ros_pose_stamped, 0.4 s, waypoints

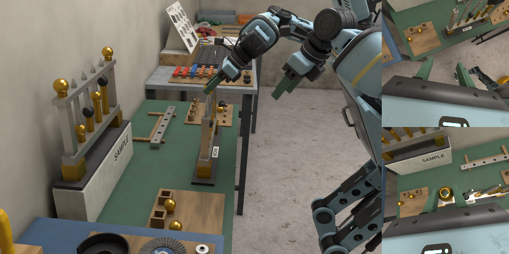R 598 100 307, 68 0 -73, 0 -100 0, 34. L 381 339 395, 41 -29 -86, -57 -82 1, 56. Base. Camera 495 1244 718, 12 -89 -44, -99 -14 0
right_pose: {position: {x: 0.5980, y: 0.0998, z: 0.3066}, orientation: {x: 0.931, y: 0.002, z: 0.365, w: 0.001}}
right_gripper: {position: 0.0339}
left_pose: {position: {x: 0.3808, y: 0.3388, z: 0.3954}, orientation: {x: 0.922, y: -0.287, z: 0.247, w: 0.080}}
left_gripper: {position: 0.0560}
base: {forward: 0.0000, left: 0.0000, turn_left: 0.000}

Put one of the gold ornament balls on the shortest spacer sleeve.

right_pose: {position: {x: 0.5994, y: 0.0985, z: 0.1789}, orientation: {x: 0.930, y: -0.002, z: 0.369, w: 0.003}}
right_gripper: {position: 0.0000}
left_pose: {position: {x: 0.3805, y: 0.3389, z: 0.3957}, orientation: {x: 0.922, y: -0.287, z: 0.247, w: 0.079}}
base: {forward: 0.0002, left: 0.0000, turn_left: 0.000}
